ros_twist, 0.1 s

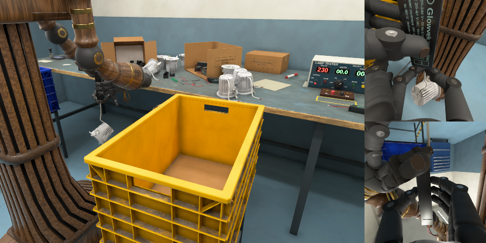R 312 14 812, -36 91 -19, -93 -36 1, 20, tips 0 -20 145, 23 17 146, 0 17 146, -23 18 146. L 304 24 738, -78 -52 -36, -55 83 -1, 0, tips 0 8 144, 23 -78 145, 0 -7 147, -23 -80 145. Camera -512 -957 1172, 78 47 -42, 51 -86 0

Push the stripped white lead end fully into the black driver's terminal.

right_twist: {linear: {x: -0.001, y: -0.001, z: 0.000}, angular: {x: 0.00, y: 0.00, z: 0.00}}
right_gripper: {position: 0.005}
right_thumb: {thumb_x: 0.000, thumb_y: 0.000, thumb_z: 0.000}
right_index: {index_x: 0.000, index_y: 0.000, index_z: 0.000}
right_middle: {middle_x: 0.000, middle_y: 0.000, middle_z: 0.000}
right_ring: {ring_x: 0.000, ring_y: 0.000, ring_z: 0.000}
left_twist: {linear: {x: -0.001, y: -0.001, z: 0.000}, angular: {x: 0.00, y: 0.00, z: 0.00}}
left_gripper: {position: 0.000}
left_thumb: {thumb_x: 0.000, thumb_y: 0.000, thumb_z: 0.000}
left_index: {index_x: 0.000, index_y: 0.000, index_z: 0.000}
left_middle: {middle_x: 0.000, middle_y: 0.000, middle_z: 0.000}
left_ring: {ring_x: 0.000, ring_y: 0.000, ring_z: 0.000}
